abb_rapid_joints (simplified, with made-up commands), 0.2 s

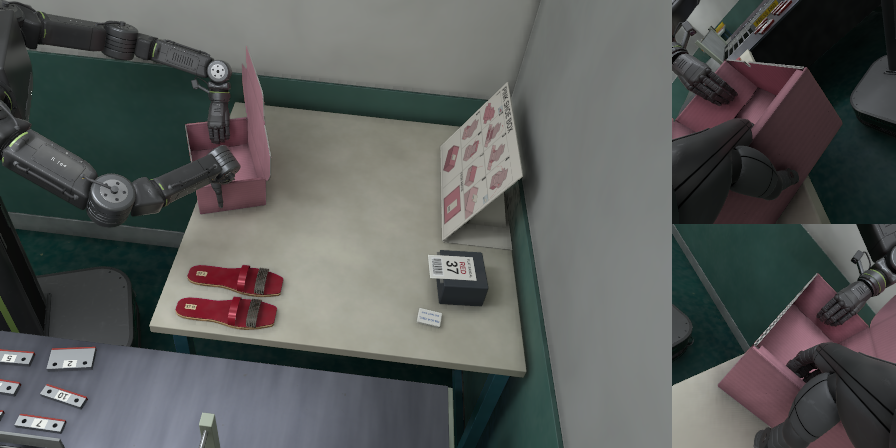R joints 57 33 -67 70 93 -68 -64, 550 -142 854, 0 -8 -100, 1 100 -8, 62, tips 12 3 104, 17 77 105, 3 77 105, -10 77 102, -23 76 91. L joints 64 22 -76 46 103 -75 -91, 576 139 837, 2 8 -100, 27 96 8, 2, tips 16 -38 103, 16 -54 104, 4 -51 103, -10 -48 101, -23 -50 91. Torso joints 759. Base. Camera 477 -1431 2045, 22 67 -71, 97 -25 6
T_ROB_R: MoveAbsJ [57.2,33.5,-67.1,70.1,92.6,-67.6,-64.3], v10, fine, tool0;
T_ROB_R: g_MoveTo 61.7;
T_ROB_R: Set_thumb [12.4,3.1,104.4];
T_ROB_R: Set_index [17.4,77.3,104.9];
T_ROB_R: Set_middle [3.4,77.4,105.0];
T_ROB_R: Set_ring [-10.2,76.9,102.0];
T_ROB_R: Set_little [-23.0,76.3,91.2];
T_ROB_L: MoveAbsJ [64.4,22.2,-75.5,45.7,103.2,-74.6,-91.2], v10, fine, tool0;
T_ROB_L: g_MoveTo 2.3;
T_ROB_L: Set_thumb [15.5,-37.6,103.2];
T_ROB_L: Set_index [16.4,-53.7,104.4];
T_ROB_L: Set_middle [3.6,-51.3,103.3];
T_ROB_L: Set_ring [-10.0,-47.8,101.3];
T_ROB_L: Set_little [-22.7,-50.2,91.0];
Set_torso [759.3];
Set_base [0.0,0.0,0.0];

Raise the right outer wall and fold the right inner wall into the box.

T_ROB_R: MoveAbsJ [57.2,33.4,-67.1,69.4,92.6,-67.7,-64.8], v20, fine, tool0;
T_ROB_R: g_MoveTo 61.1;
T_ROB_R: Set_thumb [12.5,2.6,104.4];
T_ROB_R: Set_index [17.3,76.2,105.0];
T_ROB_R: Set_middle [3.3,75.9,105.6];
T_ROB_R: Set_ring [-10.2,77.4,101.9];
T_ROB_R: Set_little [-23.1,78.5,90.2];
T_ROB_L: MoveAbsJ [63.9,21.8,-75.6,44.6,103.1,-74.5,-92.4], v30, fine, tool0;
T_ROB_L: g_MoveTo 0.0;
T_ROB_L: Set_thumb [13.7,-71.7,79.9];
T_ROB_L: Set_index [16.7,-28.2,92.9];
T_ROB_L: Set_middle [4.0,-44.4,100.3];
T_ROB_L: Set_ring [-9.8,-46.1,100.6];
T_ROB_L: Set_little [-23.4,-50.5,91.7];
Set_base [0.0,-0.1,0.0];
